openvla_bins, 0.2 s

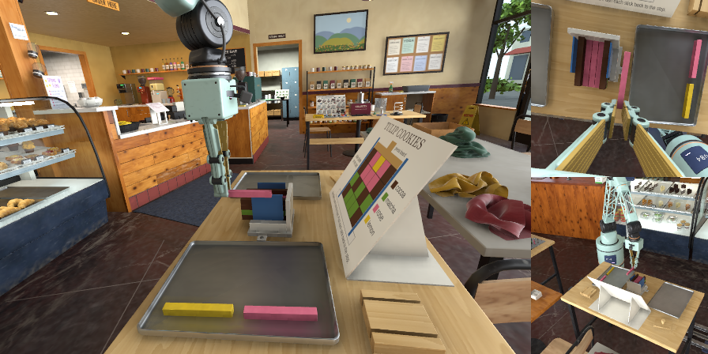R -104 22 623, 5 95 32, -15 32 -93, 12. Base. Camera 367, -5 -94 -33

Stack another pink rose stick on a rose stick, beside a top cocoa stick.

138 112 161 128 128 128 15 128 128 128
